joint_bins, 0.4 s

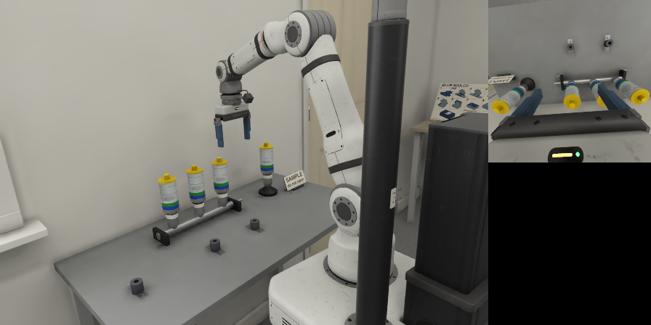R joints 2 19 90 0 70 -11, 588 -21 300, 0 -1 -100, -15 99 -1, 110. Torso joints 476. Base. Camera -382 613 585, 78 -54 -30, -58 -81 -6

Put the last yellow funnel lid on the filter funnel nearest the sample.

done
